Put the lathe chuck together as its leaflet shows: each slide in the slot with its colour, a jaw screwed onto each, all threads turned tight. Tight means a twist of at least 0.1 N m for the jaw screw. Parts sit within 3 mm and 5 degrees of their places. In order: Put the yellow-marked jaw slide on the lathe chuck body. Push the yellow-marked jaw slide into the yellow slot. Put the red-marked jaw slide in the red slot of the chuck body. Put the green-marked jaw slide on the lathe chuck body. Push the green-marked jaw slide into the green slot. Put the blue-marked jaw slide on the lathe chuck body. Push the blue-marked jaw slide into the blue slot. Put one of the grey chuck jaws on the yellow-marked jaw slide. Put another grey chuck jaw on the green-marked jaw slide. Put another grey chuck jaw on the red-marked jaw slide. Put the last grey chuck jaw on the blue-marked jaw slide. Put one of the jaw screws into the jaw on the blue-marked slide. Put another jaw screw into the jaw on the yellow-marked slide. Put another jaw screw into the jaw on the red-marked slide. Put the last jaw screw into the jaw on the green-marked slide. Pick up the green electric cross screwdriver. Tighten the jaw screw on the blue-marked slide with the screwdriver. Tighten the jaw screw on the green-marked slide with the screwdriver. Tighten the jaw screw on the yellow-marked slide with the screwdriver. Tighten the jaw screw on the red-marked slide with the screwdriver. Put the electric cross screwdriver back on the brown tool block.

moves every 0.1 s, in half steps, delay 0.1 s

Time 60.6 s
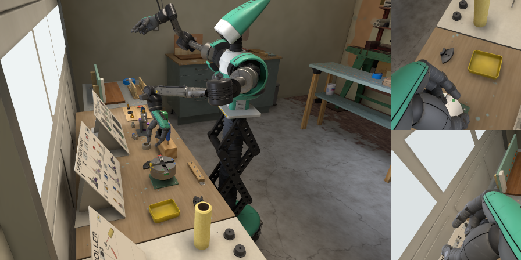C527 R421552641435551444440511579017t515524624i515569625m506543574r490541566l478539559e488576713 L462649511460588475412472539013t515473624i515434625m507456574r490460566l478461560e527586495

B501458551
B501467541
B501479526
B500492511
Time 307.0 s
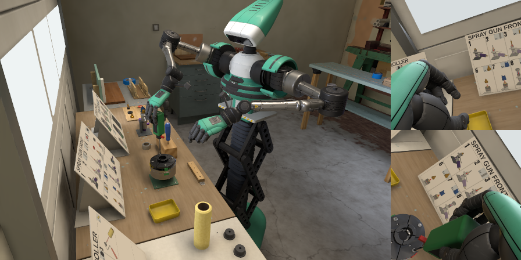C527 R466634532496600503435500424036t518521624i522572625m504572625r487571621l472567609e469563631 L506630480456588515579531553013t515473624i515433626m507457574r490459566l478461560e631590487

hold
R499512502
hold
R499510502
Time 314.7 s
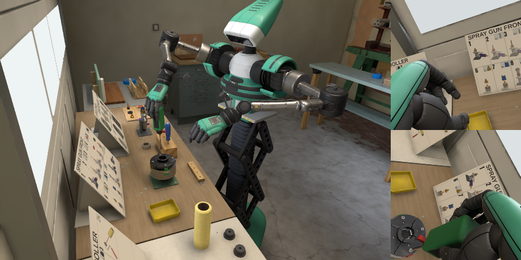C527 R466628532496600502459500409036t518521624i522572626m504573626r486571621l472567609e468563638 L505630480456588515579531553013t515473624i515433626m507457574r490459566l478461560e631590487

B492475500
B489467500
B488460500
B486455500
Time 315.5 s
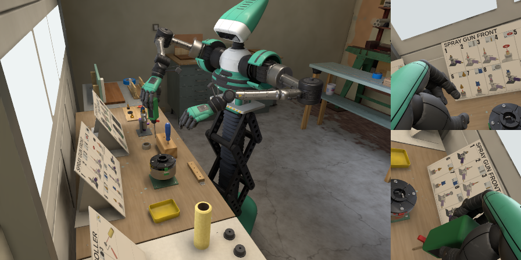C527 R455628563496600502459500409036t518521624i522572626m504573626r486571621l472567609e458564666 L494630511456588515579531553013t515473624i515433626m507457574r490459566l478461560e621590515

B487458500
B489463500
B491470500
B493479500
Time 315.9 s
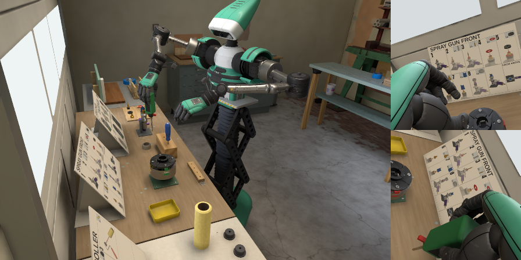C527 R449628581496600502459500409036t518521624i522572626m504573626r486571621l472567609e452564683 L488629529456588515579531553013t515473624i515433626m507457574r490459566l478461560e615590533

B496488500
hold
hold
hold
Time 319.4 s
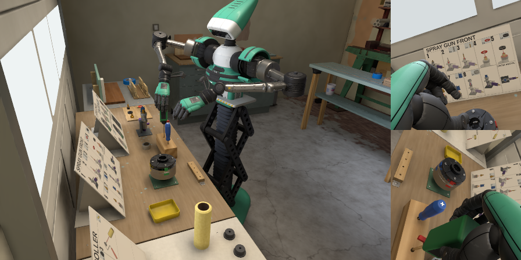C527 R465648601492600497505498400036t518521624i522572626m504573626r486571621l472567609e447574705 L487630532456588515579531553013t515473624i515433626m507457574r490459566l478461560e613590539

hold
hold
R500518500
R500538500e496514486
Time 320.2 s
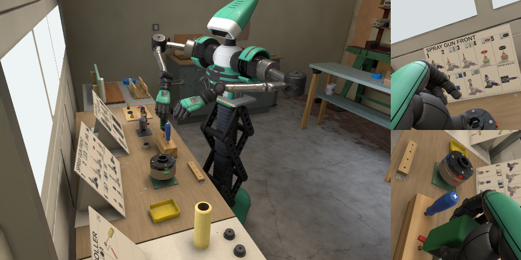C527 R465660601491600497505498400036t518522624i521572626m504573626r486571621l472567609e446579702 L487630532456588515579531553013t515473624i515433626m507457574r490459566l478461560e613590539

R504512501
R504502501
R502498501
hold
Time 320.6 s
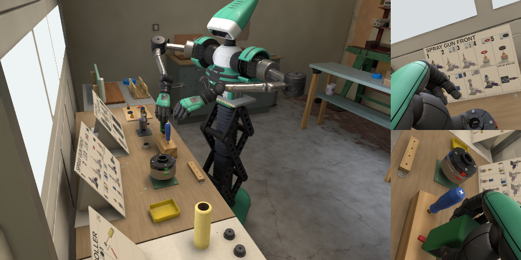C527 R465663601491600497505497400036t518522624i521572626m504573626r486571621l472567609e446581702 L487629532456588515579531553013t515473624i515433626m507457574r490459566l478461560e613590539

R500500500t500529491i499483496m500491497r501497500
Rt500510498i500494499m500497499r500499500
Rt500499500i500501500m500501500r500501500l500501500
Rt500499500i500501500m500501500r500501500l500502500
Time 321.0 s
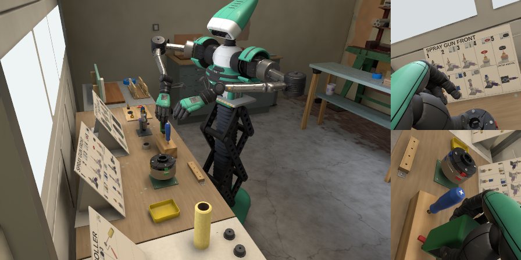C527 R465663601491600497505497400038t518521624i522573626m504573626r486571621l472567609e446581702 L487630532456588515579531553013t515473624i515433626m507457574r490459566l478461560e613590539

Rt500499500i500502500m500502500r500502500l500503500
Rt500499500i500502500m500502500r500503500l500503500
Rt499494500i500505500m500505500r501506500l500507500
Rt498491499i499509499m500509499r501511500l500514500
Rt498493499i499506499m500506499r501507500l501512500
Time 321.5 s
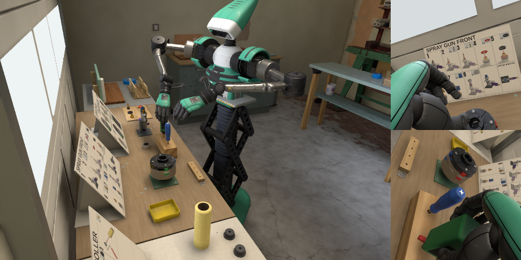C527 R465663601491600497505497400045t518517625i522577626m504577626r486576621l472572609e446581702 L487630532456588515579531553013t515473624i515433626m507457574r490459566l478461560e613590539

Rt498497500l501507500
hold
Rm500499500l500501500
Rt499501500
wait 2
R500478500
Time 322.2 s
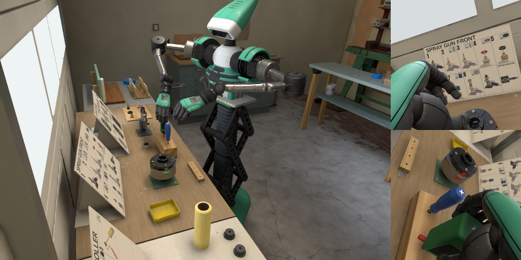C527 R465663601491600497505497400056t515511624i521582625m504582625r487583621l473585609e446581702 L487630532456588515579531553013t515473624i515433626m507457574r490459566l478461560e613590539

R500458500
R503440503499500496500
R510434508502500488500
R523432514501500479500
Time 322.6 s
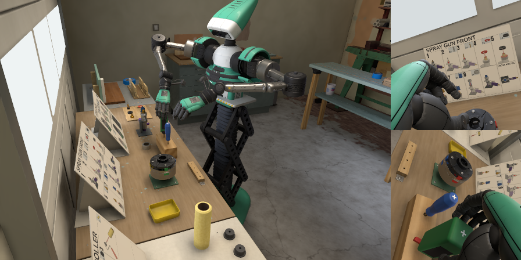C527 R466656601492600497505497400056t515511624i521583625m504582625r487583621l473585609e447578704 L487630532456588515579531553013t515473624i515433626m507457574r490459566l478461560e613590539

R533432520502498471500
R543436528501498462500
R552440533502500456500
R562448536503500455500
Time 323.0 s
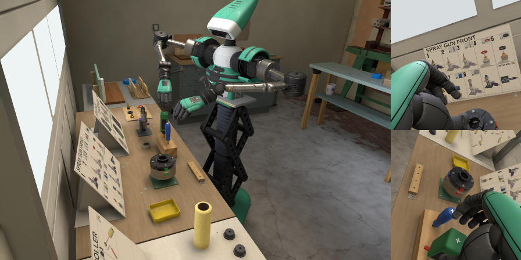C527 R473642606512599498505497400056t515511624i521583625m504582625r487583621l473585609e449574711 L487630532456588515579531553013t515473624i515433626m507457574r490459566l478461560e613590539

R563454537502498456500
R562460536502498458500
R558466535501500460500e510532537
R549472530501500466500e508538530
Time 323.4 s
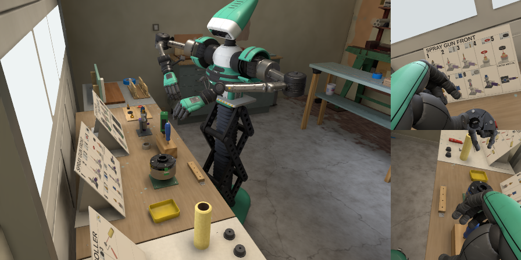C527 R486632613540591499505497400056t515511624i521583625m504582625r487583621l473585609e451578720 L487630532456588515579531553013t515473624i515433626m507457574r490459566l478461560e613590539

R538480524503498473500e506530525
R523488514501498484500e504516514
hold
R500498500501500498500
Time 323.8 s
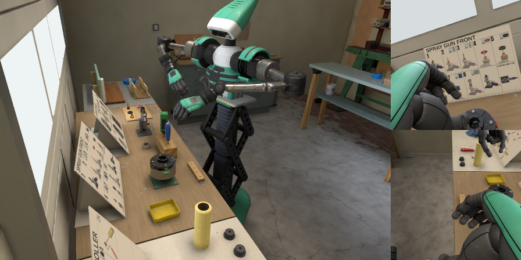C527 R495627619557582500505497400056t515511624i521583625m504582625r487583621l473585609e452584726 L487630532456588515579531553013t515473624i515433626m507457574r490459566l478461560e613590539

R500502500
hold
hold
hold
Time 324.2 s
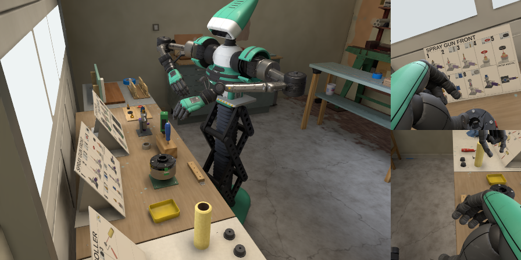C527 R495627618557582501505497400056t515511624i521583625m504582625r487583621l473585609e452584726 L487630532456588515579531553013t515473624i515433626m507457574r490459566l478461560e613590539

hold
hold
hold
hold
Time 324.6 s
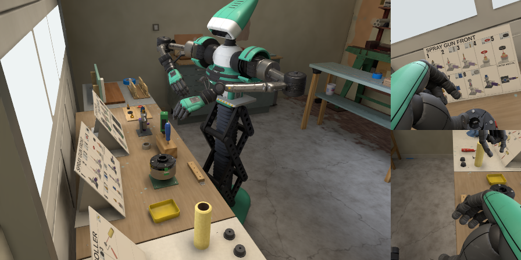C527 R495627619557582501505497400056t515511624i521583625m504582625r487583621l473585609e452584726 L487630532456588515579531553013t515473624i515433626m507457574r490459566l478461560e613590539

hold
hold
hold
hold
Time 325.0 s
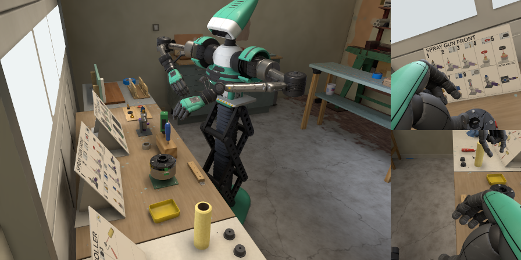C527 R495627619557582501505497400056t515511624i521583625m504582625r487583621l473585609e452584726 L487630532456588515579531553013t515473624i515433626m507457574r490459566l478461560e613590539

done
